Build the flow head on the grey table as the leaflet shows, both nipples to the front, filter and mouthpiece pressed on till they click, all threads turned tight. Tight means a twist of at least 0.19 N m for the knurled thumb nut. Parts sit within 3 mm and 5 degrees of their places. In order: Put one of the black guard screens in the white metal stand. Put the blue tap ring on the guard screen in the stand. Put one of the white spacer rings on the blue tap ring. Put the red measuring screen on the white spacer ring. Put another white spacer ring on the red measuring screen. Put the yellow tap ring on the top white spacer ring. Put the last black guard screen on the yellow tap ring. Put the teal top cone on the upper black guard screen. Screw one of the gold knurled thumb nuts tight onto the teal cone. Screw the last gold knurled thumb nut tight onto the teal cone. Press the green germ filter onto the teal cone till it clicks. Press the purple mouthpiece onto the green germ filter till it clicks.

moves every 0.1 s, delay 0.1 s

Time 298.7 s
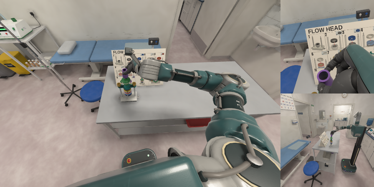C555 R480593354430569516522500598012t515528624i515565625m507545563r490542556l478541551e588575309 E487555

hold
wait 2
R499505498t501517495i503482494r500501500
R499510498t501518495i503481494
R499512498t501519494i503480493e501501498
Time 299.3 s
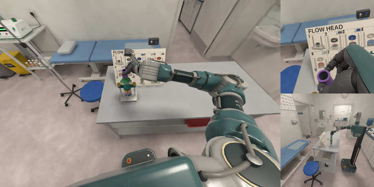C555 R479595354430569516522500598011t515528624i516565625m507545563r490543556l478541551e588576309 E487555

R499510498e502501498
R499510498
R500512498
R499513499
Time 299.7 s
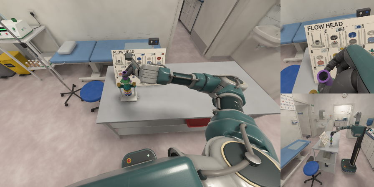C555 R479598355429569516522499598011t515528624i516565625m507545563r490543556l478541551e589577308 E487555

R499513498
R499514498
R499514498
hold
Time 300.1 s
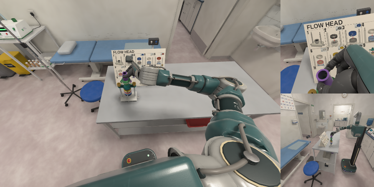C555 R479600355429568517521498598011t518528624i516565625m507545563r490543556l478541551e589578308 E487555

hold
R499507498
R499503498
R499501498
R499499498
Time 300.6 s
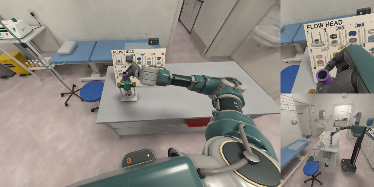C555 R479600355429569516521499598011t517528624i516565625m507545563r490543556l478541551e589578308 E487555

hold
Rt501519494
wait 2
R499499497
R499498497
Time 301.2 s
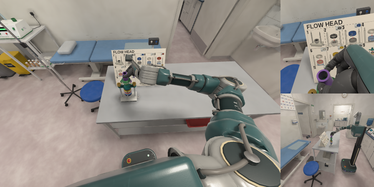C555 R480600355430569516522500598011t516528624i516565625m507545563r490543556l478541551e589578308 E487555

hold
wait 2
R500497498
hold
R499497498
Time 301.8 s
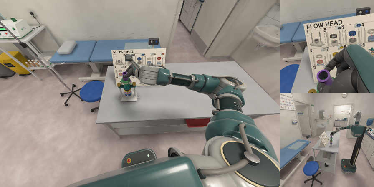C555 R480599354430569516522500598011t516528624i516565625m507545563r490543556l478541551e589577308 E487555

R499497497500500500500t503519494
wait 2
Rt503514496i502485495
R500498498t501505499i501495499
Rt500499500i500501500
Rt500499500i500501500
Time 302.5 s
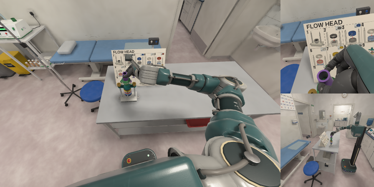C555 R480599354430569516522500598013t515528624i516567625m507545563r490543556l478541551e589577308 E487555

R499499498t500498500i500501500
Rt500497500i500501500
Rt500495500i500504500m500500502r500499501l500499501
Ri500505499m500499506r500500503l501498503
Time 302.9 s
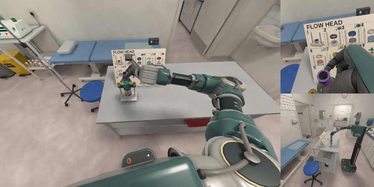C555 R479599354430569516522500598017t515525624i515569626m507545563r490543556l478541551e588577308 E487555

Ri500503500m500498507r500499504l501498505
R499498499t500497500i500502500m500499507r500497505l501499503
R501486498t500492500i500506500m500500505r500497504l500500502
R504471498t500487500i500512500r500498504l500500502e504484502
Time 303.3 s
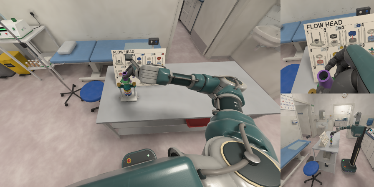C555 R480597354430569515522500598023t515520624i515574625m507543572r490540562l478539555e589577308 E487555

R513459496m500501502r500500502e511474499
R524454493r500500502
R537457490r500500502l501500502
R544464488
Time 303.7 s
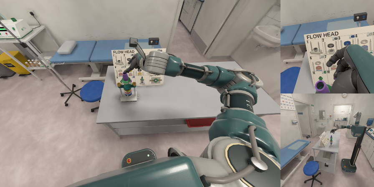C555 R489580352430569516522500598040t515509624i515584625m507544574r490539565l478539558e597566304 E487555

R538474490r500501501
R525483493l500500501
R512491496
R506495498
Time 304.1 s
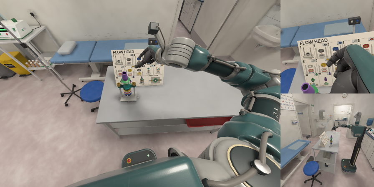C555 R501572350430569516522500598040t515509624i515584625m507544574r490540566l479539559e606561296 E487555

hold
hold
hold
hold
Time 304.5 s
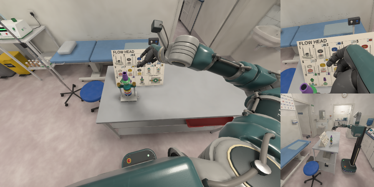C555 R502571350430569516522500598040t515509624i515584625m507544574r490540566l478539559e607560294 E487555

hold
hold
hold
hold
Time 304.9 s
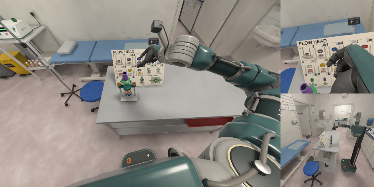C555 R502571350430569516522500598040t515509624i515584625m507544574r490540566l478539559e607560294 E487555

hold
hold
hold
hold
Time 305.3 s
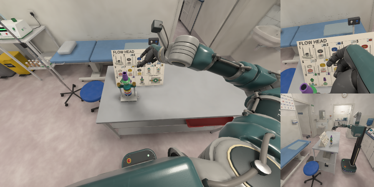C555 R502571350430569516522500598040t515509624i515584625m507544574r490540566l478539559e607560294 E487555

done
